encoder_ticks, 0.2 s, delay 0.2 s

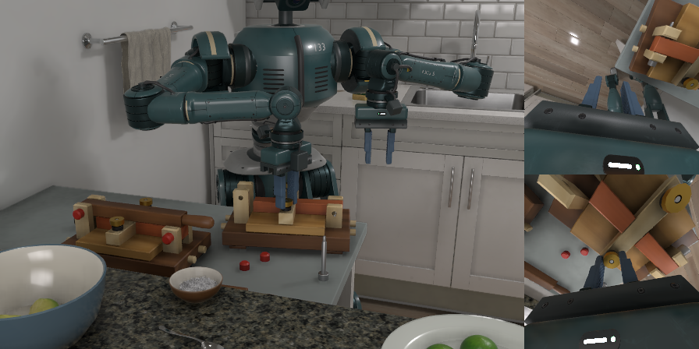R joints 80 37 -82 104 -97 94 -144, 444 -132 107, 0 0 -100, -51 86 0, 27. L joints 84 33 -76 112 89 -102 -124, 399 100 168, 1 0 -100, -37 -93 0, 35. Torso joints 405. Base. Camera 1537 -494 543, -91 26 -31, 27 96 -1
2959,2468,1115,3233,944,3114,407,27,3003,2428,1180,3325,3059,892,641,35,405,0,0,2048

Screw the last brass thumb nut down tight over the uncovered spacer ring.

2951,2465,1121,3229,940,3120,1009,23,3003,2428,1180,3324,3059,892,641,35,405,0,0,2048
